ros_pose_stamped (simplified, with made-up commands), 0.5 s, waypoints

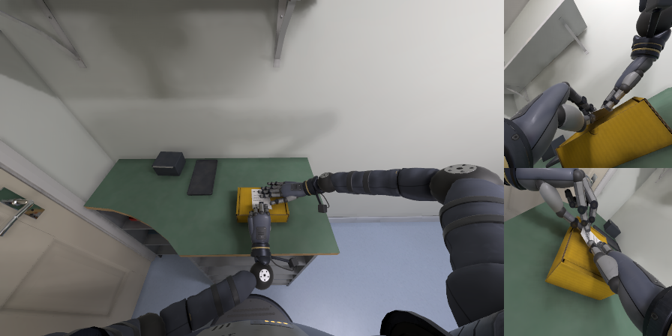R 513 -148 877, 6 24 -97, 20 95 24, 32, tips 55 104 75, 27 145 94, 5 157 98, -17 146 97, -41 125 83. L 456 -59 944, 90 -3 -42, -42 1 -91, 0, tips 15 -39 124, 24 -50 126, 6 -52 124, -10 -43 56, -22 -42 51. Base. Head -2 47. Camera 128 -4 1524, 68 -3 -73, -4 -100 0
right_pose: {position: {x: 0.5130, y: -0.1484, z: 0.8771}, orientation: {x: 0.105, y: 0.987, z: 0.122, w: 0.017}}
right_gripper: {position: 0.0323}
right_thumb: {thumb_x: 0.0552, thumb_y: 0.1036, thumb_z: 0.0747}
right_index: {index_x: 0.0268, index_y: 0.1453, index_z: 0.0944}
right_middle: {middle_x: 0.0048, middle_y: 0.1565, middle_z: 0.0983}
right_ring: {ring_x: -0.0169, ring_y: 0.1459, ring_z: 0.0966}
right_little: {little_x: -0.0405, little_y: 0.1249, little_z: 0.0829}
left_pose: {position: {x: 0.4564, y: -0.0590, z: 0.9436}, orientation: {x: -0.587, y: 0.606, z: -0.386, w: 0.372}}
left_gripper: {position: 0.0000}
left_thumb: {thumb_x: 0.0146, thumb_y: -0.0386, thumb_z: 0.1243}
left_index: {index_x: 0.0242, index_y: -0.0500, index_z: 0.1256}
left_middle: {middle_x: 0.0059, middle_y: -0.0521, middle_z: 0.1237}
left_ring: {ring_x: -0.0105, ring_y: -0.0426, ring_z: 0.0559}
left_little: {little_x: -0.0219, little_y: -0.0415, little_z: 0.0507}
base: {forward: 0.0000, left: 0.0000, turn_left: 0.000}
head: {pan: -0.040, tilt: 0.822}

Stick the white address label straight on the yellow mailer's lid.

right_pose: {position: {x: 0.5118, y: -0.1483, z: 0.8702}, orientation: {x: 0.105, y: 0.989, z: 0.105, w: 0.010}}
right_gripper: {position: 0.0275}
right_index: {index_x: 0.0268, index_y: 0.1422, index_z: 0.0980}
right_middle: {middle_x: 0.0036, middle_y: 0.1519, middle_z: 0.1029}
right_ring: {ring_x: -0.0193, ring_y: 0.1442, ring_z: 0.0954}
right_little: {little_x: -0.0406, little_y: 0.1250, little_z: 0.0829}
left_pose: {position: {x: 0.4568, y: -0.0591, z: 0.9436}, orientation: {x: -0.587, y: 0.607, z: -0.386, w: 0.372}}
left_gripper: {position: 0.0173}
left_thumb: {thumb_x: 0.0153, thumb_y: -0.0287, thumb_z: 0.1240}
left_index: {index_x: 0.0239, index_y: -0.0632, index_z: 0.1259}
left_middle: {middle_x: 0.0062, middle_y: -0.0603, middle_z: 0.1247}
left_ring: {ring_x: -0.0104, ring_y: -0.0411, ring_z: 0.0618}
left_little: {little_x: -0.0214, little_y: -0.0399, little_z: 0.0551}
